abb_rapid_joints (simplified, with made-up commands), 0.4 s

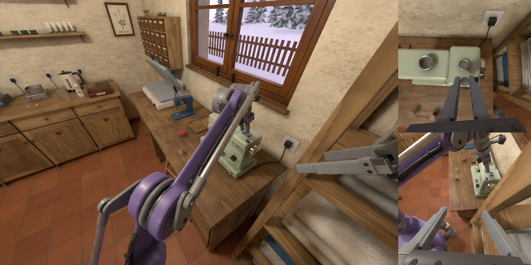R joints 36 -24 41 40 78 104, 268 -183 527, 46 39 -80, 58 -81 -6, 80. L joints -22 29 69 5 61 162, 605 -90 327, 33 -25 -91, -61 -79 0, 19. Torso joints 315. Camera 41 17 756, 75 16 -64, 21 -98 0
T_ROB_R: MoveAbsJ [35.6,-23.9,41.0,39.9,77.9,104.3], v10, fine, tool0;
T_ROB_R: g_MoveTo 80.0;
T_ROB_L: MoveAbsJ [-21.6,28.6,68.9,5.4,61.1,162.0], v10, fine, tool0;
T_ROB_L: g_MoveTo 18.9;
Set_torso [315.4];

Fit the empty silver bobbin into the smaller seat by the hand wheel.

T_ROB_R: MoveAbsJ [35.6,-23.8,41.1,39.9,77.9,104.4], v10, fine, tool0;
T_ROB_L: MoveAbsJ [-22.0,32.3,66.5,5.2,60.6,162.5], v40, fine, tool0;
T_ROB_L: g_MoveTo 0.3;
